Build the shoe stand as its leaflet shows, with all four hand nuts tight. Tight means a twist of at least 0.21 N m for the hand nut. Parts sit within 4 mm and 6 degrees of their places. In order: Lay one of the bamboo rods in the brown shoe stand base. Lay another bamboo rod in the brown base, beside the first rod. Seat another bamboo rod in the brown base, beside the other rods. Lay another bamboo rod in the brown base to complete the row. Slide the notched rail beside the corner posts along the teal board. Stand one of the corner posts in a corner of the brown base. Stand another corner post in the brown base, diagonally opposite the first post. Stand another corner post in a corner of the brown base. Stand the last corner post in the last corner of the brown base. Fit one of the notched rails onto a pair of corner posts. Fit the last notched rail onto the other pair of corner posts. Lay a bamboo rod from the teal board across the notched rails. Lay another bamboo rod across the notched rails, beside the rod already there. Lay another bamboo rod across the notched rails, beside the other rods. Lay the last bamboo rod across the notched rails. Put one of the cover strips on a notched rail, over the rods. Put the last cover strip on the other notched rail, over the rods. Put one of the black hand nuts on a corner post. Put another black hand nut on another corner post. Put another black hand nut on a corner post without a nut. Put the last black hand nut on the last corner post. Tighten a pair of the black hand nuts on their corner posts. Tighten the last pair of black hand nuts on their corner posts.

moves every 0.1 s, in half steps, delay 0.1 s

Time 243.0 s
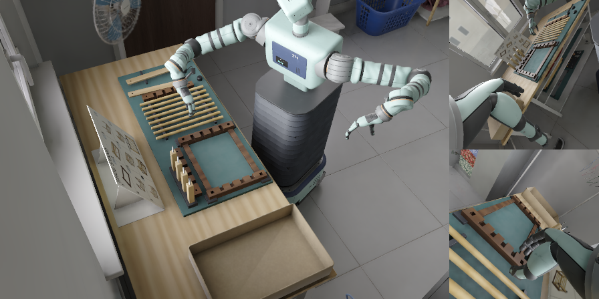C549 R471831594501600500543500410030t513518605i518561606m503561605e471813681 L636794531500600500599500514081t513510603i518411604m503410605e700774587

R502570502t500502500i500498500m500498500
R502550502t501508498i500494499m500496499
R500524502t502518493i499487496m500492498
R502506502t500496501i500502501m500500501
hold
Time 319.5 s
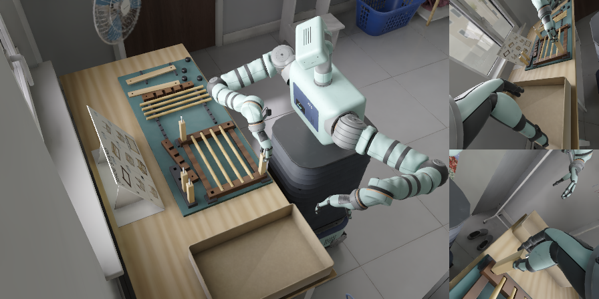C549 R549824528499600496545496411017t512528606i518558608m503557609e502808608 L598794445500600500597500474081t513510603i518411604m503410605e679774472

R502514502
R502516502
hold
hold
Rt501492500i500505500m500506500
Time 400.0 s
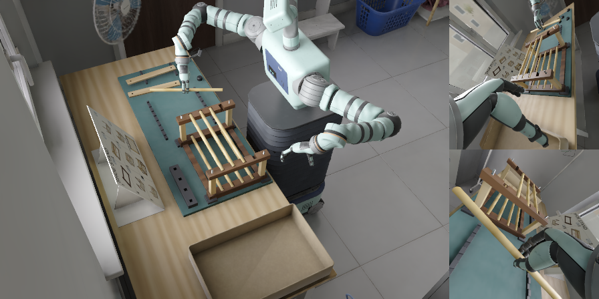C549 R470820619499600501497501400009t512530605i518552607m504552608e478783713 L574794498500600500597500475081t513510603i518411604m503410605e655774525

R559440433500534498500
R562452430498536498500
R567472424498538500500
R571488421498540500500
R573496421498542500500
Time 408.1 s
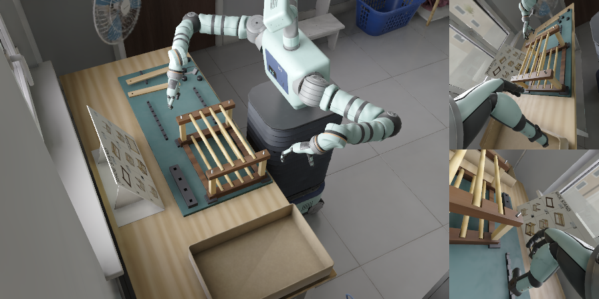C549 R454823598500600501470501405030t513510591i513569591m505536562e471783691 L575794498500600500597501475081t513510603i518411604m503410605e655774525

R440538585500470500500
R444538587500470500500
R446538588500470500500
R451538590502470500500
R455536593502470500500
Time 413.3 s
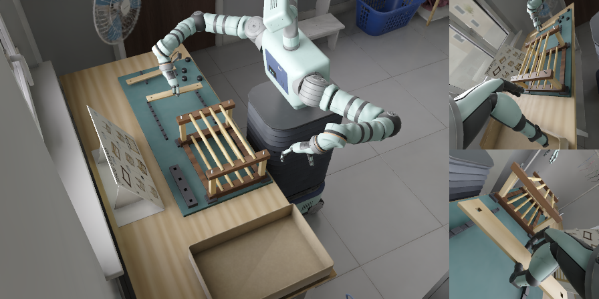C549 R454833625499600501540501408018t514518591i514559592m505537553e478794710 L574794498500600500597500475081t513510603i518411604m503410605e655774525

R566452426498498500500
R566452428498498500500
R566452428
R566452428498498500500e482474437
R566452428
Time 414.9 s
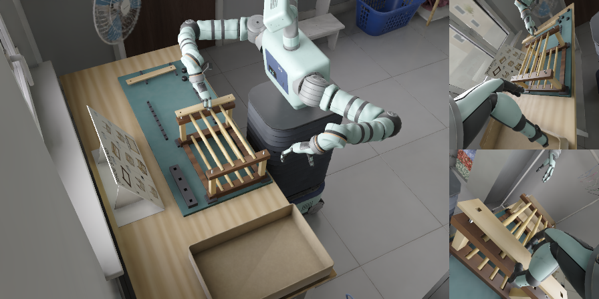C549 R489814585499600499543500410018t514518591i514559592m505537553e470783676 L575794498500600500597500475081t513510603i518411604m503410605e655774525

R501506506
hold
hold
hold
R502500502
R502502502
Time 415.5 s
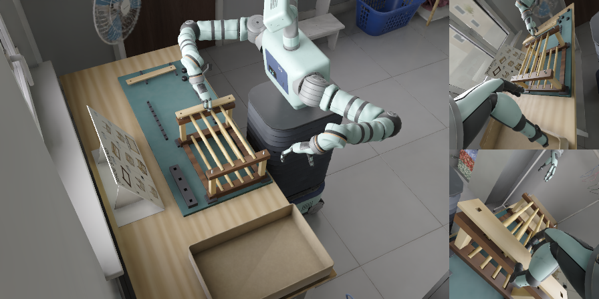C549 R489816585499600500544501410018t514518591i514559592m505537553e470784676 L575794498500600500597500475081t513510603i518411604m503410605e655774525

R502504502
R502504502
R502502502
R501502504
hold
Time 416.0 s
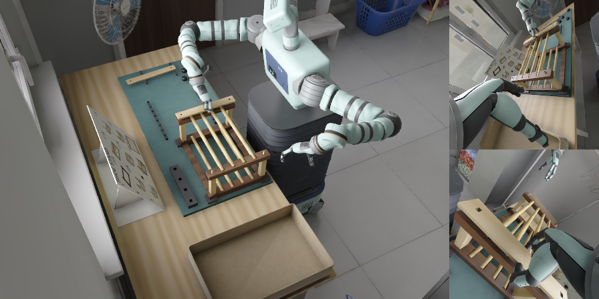C549 R490817585499600500544501410018t514518591i514559592m505537553e470785676 L575794498500600500597500475081t513510603i518411604m503410605e655774525

hold
hold
R502502502
R502510502
R502512502
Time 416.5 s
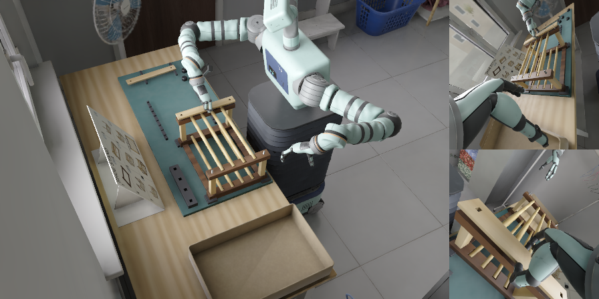C549 R490818585499600500544501410018t514518591i514559592m505537553e470786676 L575794498500600500597500475081t513510603i518411604m503410605e655774525

R502508502
hold
hold
R502498502
hold
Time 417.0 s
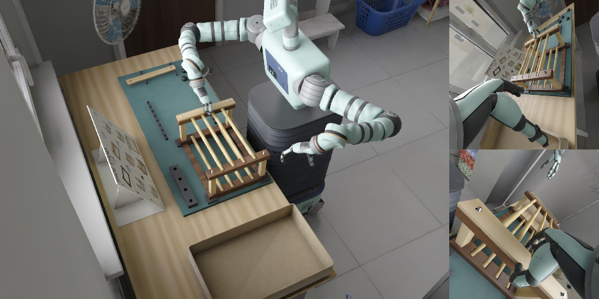C549 R490820585499600500544501410018t514518591i514559592m505537553e470787676 L575794498500600500597500475081t513510603i518411604m503410605e655774525

Rt501507498i501492497
Rt500502499i500497499
R500496502t500499500i500501500
Rt500498500
R502492502t500497500i500502500
R501486504t500497500i500502500
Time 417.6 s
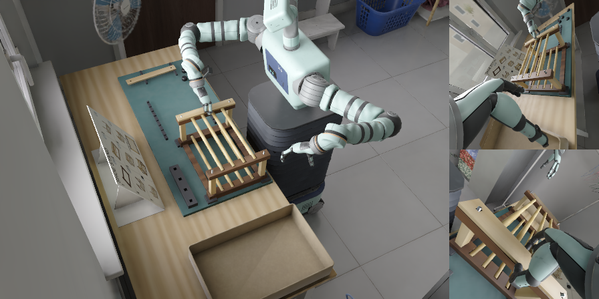C549 R490820585499600500544501410020t514517591i514561592m505537553e470787676 L575794498500600500597500475081t513510603i518411604m503410605e655774525

R501482504t499495500i499506500m500500501
R502478502t498494500i499507500m500499505
R502476502t499496500m500499506
Rm500499506
R499494504m500500505
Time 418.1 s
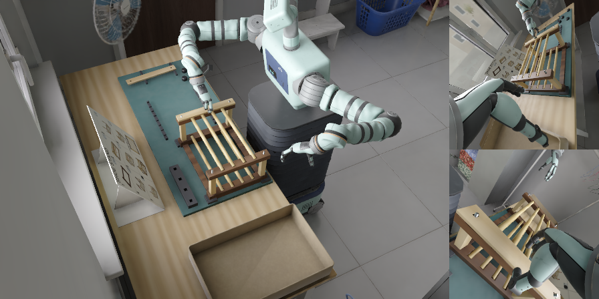C549 R490816585499600500544501410029t513510591i513568592m505536557e470785676 L575794498500600500597500475081t513510603i518411604m503410605e655774525

hold
hold
hold
Rt501499503i500503504m500500504
Rt502494509i500509510m499502517
Rt501487512i503516512m499519535
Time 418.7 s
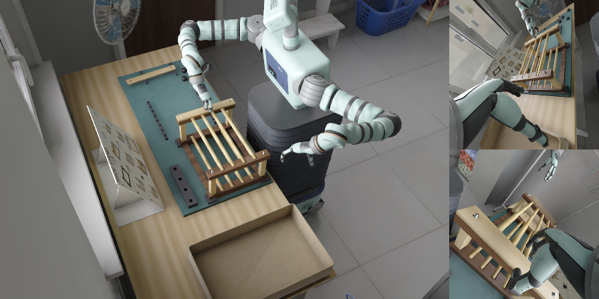C549 R490816585499600500544501410032t513509592i513571594m505536564e470784676 L575794498500600500597500475081t513510603i518411604m503410605e655774525

R502496502t498483509i504514508m499546538
Rt500487505i504510503m499546526
Rt500492501m499536509
Rt500497500i501502500m500518500
Rm500508499
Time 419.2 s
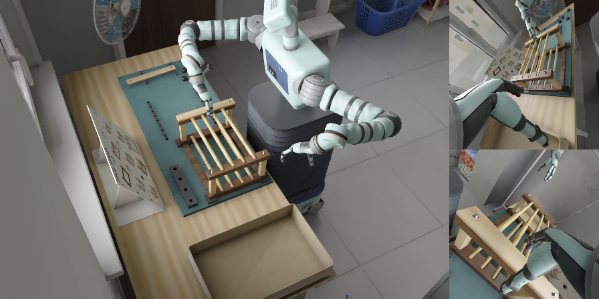C549 R490815585499600500544501410080t514491604i517589604m503582606e470784676 L575794498500600500597500475081t513510603i518411604m503410605e655774525

R499496506498502500500t499503501i500494501m500497500
R487486520498516500500t499509501i500488501m500489500
R472478541500534500500t500511501i500487501m500488500
R460486557500548500500t500512500i501488500m500488500
R454498569500558500500t500510500i500488500m500488500
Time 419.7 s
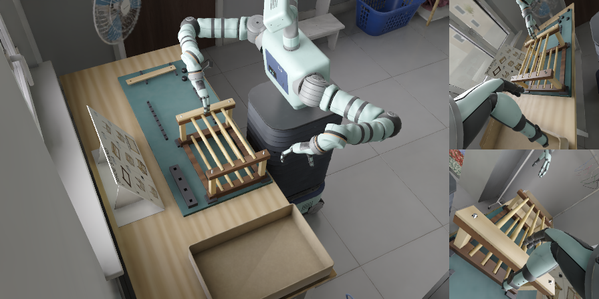C549 R486813589499600500532500405069t513498605i517578605m504580605e470782682 L574794498500600500597500475081t513510603i518411604m503410605e655774525

R452510572500562500500t500511500i500496500m500490500
R450518572500560500500t500505500i500495500m500495500
R450522570500560500500t500504500m500497500
R450524570500562500500t500499500i500499500m500499500
R450524570500562500500t500504500i500498500m500497500
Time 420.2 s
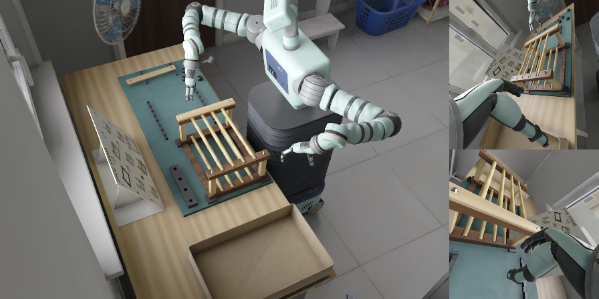C549 R471818610499600500470500405045t513510605i518567605m504567605e476777708 L575794498500600500597500475081t513510603i518411604m503410605e655774525

R450524572500562500500t500501500i500499500m500499500
R450524572502562500500t500504500i500497500m500499500
R450524570502562500500t500501500i500500499m500501500
R450524570500562500500i500501500
R450524570500562502500i500501500
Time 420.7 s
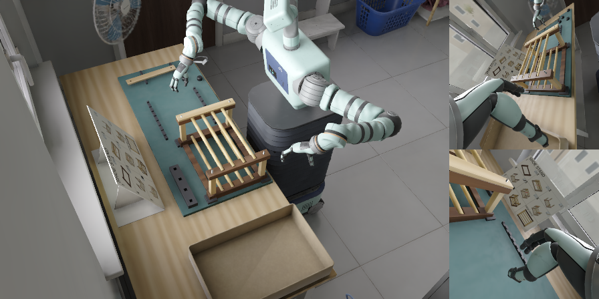C549 R459824627500600500425500433040t513512605i518565605m504566605e481775717 L575794498500600500597500475081t513510603i518411604m503410605e655774525

R450524570502562502500
R450524570502562500500
R450524572502562500500
R450524572502562500500
R450524570500562500500
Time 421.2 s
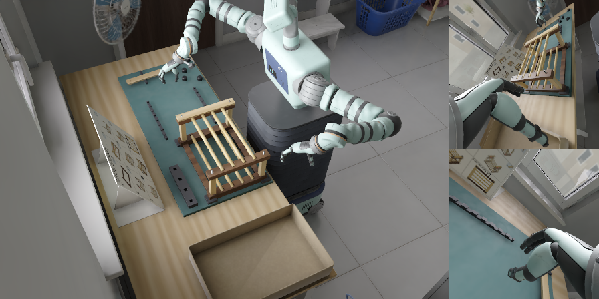C549 R444831646500600500401500486041t513512605i518567605m504567605e485775722 L574794498500600500597500475081t513510603i518411604m503410605e655774525

R450526570500562500500
R450526570502562500500
R450524570502562500500
R450524568502562500500
R450524570502562500500
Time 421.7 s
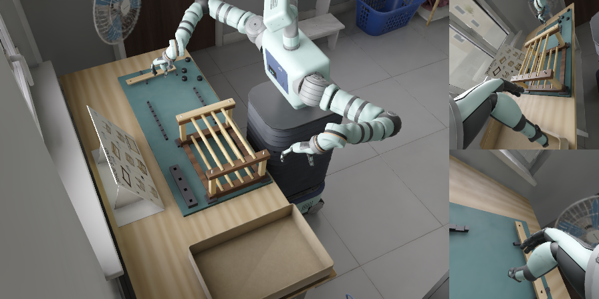C549 R430839665500600500410500544041t513512605i518567605m504567605e484778721 L574794498500600500597500475081t513510603i518411604m503410605e655774525

R450524568500562500500
R453524562500558500500
R465528550502544500500
R477528533502530500500
R490516515500516500500
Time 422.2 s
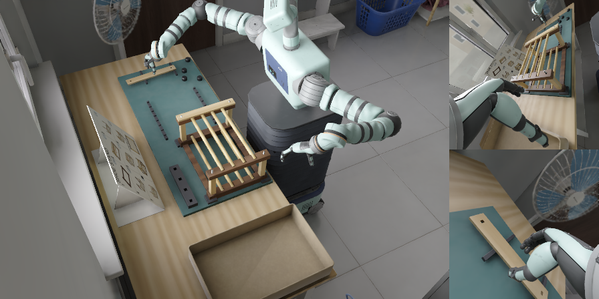C549 R417846682500600500445500583041t513512605i518566605m504567605e480782716 L574794498500600500597500475081t513510603i518411604m503410605e655774525

hold
R502498500
hold
hold
hold
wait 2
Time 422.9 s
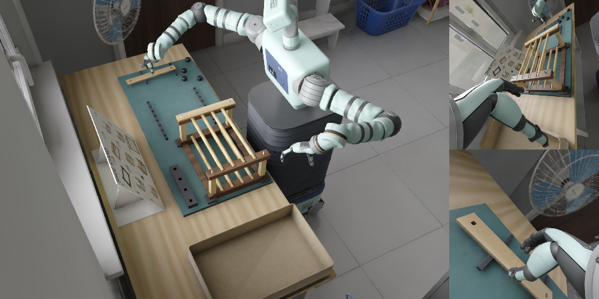C549 R416849684500600500451500587041t513512605i518566605m504567605e479784714 L574794498500600500597500475081t513510603i518411604m503410605e655774525

hold
R502496500
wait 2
R502512500
R502526502500500502500
R502528502
R502524502
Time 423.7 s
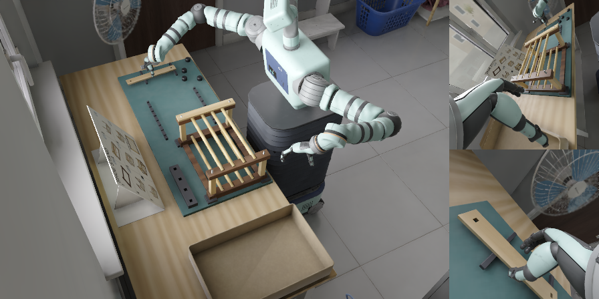C549 R416853684500600500451500587041t513512605i518566605m504567605e479786714 L574794498500600500597500475081t513510603i518411604m503410605e655774525

R502512502
R502502502
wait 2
Rt500508500i500494500m500494500
Rt500511500i500496501m500495501
Ri500496501m500495501
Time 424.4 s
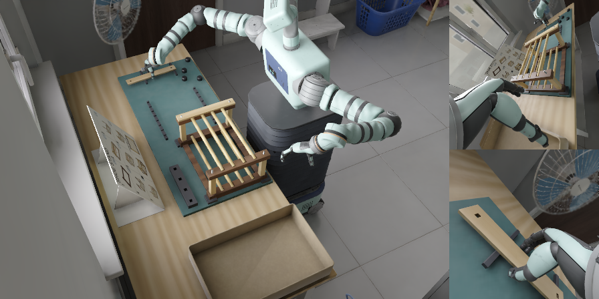C549 R416856684500600500451500587039t513513605i518565605m504566605e479787713 L574794498500600500597500475081t513510603i518411604m503410605e655774525

Rt500507499i500495500m500495500
Rt499508499i501493499m500494499
Rt499509499
Rt499511498i500494499m500494499
Rt498512498
hold
